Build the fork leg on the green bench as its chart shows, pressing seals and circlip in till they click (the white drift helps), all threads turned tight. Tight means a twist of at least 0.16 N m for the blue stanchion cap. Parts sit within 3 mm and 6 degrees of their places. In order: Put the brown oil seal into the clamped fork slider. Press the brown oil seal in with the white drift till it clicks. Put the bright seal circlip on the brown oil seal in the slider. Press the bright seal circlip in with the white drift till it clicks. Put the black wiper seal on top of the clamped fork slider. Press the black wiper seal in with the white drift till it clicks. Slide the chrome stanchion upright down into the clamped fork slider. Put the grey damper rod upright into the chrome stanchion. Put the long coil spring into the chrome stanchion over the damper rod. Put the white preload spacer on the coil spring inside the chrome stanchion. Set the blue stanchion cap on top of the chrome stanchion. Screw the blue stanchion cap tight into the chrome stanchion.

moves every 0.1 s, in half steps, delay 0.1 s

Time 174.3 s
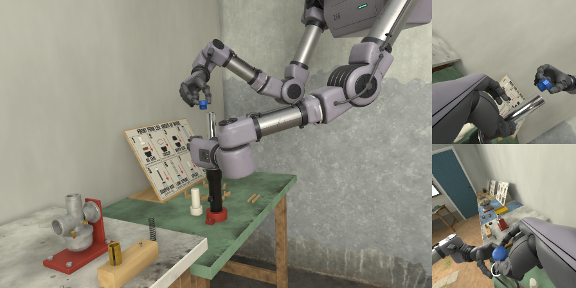C510 R490510490541564435411514457014t515526624i522565626m505545564r488542556l472540551e568507540 L494537477518500598598500482044t515483624i523424625m505424625r489460566l473463559e581503436

R526508497 L504502538
R520510495500500498500 L504502534
R512512497500500498500 L504502528
R504512498 L503500522
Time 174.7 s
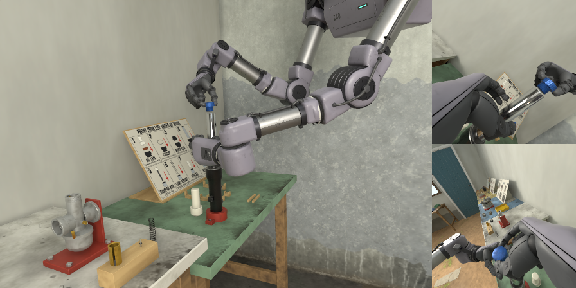C510 R495512489542564435411516457014t515526624i522565626m505545564r488542556l472540551e571508538 L495538484518500598598500482044t515483624i523424625m505424625r489460566l473463559e583504440

R502512500
R500512500
R500512500
R500508500
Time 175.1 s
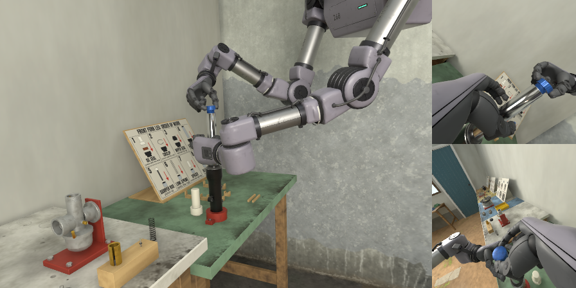C510 R495514489542564435411516457014t515526624i522566626m505545564r488542556l472540551e572509538 L495538486518500598598500482044t515483624i523424625m505424625r489460566l473463559e583504441

R500504500
R500502502
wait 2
Rt501507499i499492498 Lt500496500i500503500m500504500
Rt499500500i500499500 Lt500495500i500504500m500505500
Rt500499500i500501500 Lt500495500i500504500m500505500
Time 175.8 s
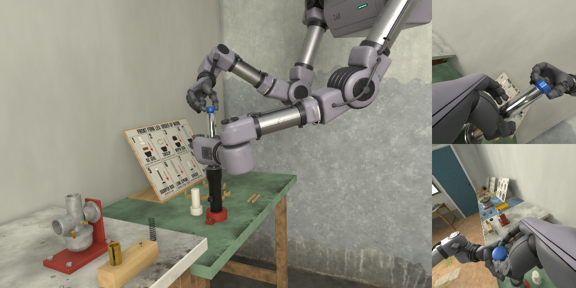C510 R495515489542564435411516457015t515526624i522566626m505545564r488542556l472540551e572509538 L495538486518500598598500482041t515481624i523425625m505425625r489460566l473463559e583504441

Lt500496500i500504500m500505500
Rt500499500i500501500 Lt500496500i500504500m500505500
Li500504500m500505500
Rt500497500i500502500 Lt500496500i500504500m500505500
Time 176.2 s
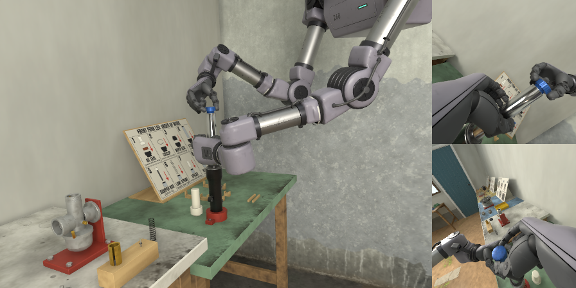C510 R495515489542564436411516457017t515524624i522568626m505545564r488542556l472540551e572509538 L495538486518500598598500482030t515476624i522431625m505432625r489460566l473463559e583504441

Ri500502500 Lt500501500i500504500m500505500
Rt500499500 Li500504500m500500499
Ri500502500m500499505r500499504l500499504 Lt500499500i500499500m500502499
Rm500500506r500499505 Lt502482496i500505499m500508497r500500499l500500499
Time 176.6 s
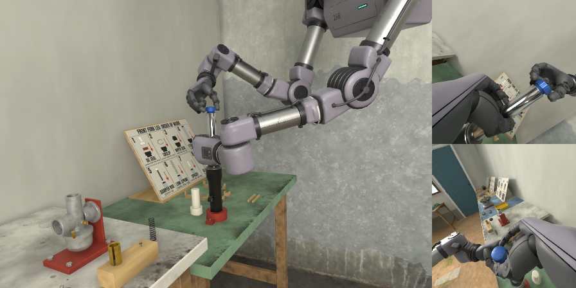C510 R495515489542564436411516457020t515522624i523570626m505544564r488542556l472539552e572509538 L495538486518500598598500482028t515477624i522434625m505434625r489460566l473463559e583504441

Rm500500506r500500507l500499505 Lt503467489i499513496m500515494r500500497l500500498
Rm500500506r500499506l500499504 Lt505459482i498520493m500521491l500500497
Rr500499505l500499504 Li498520492m500521490r500500497
R500502500494500498500m500499503 Li498521492m500522490r500500497l500500498
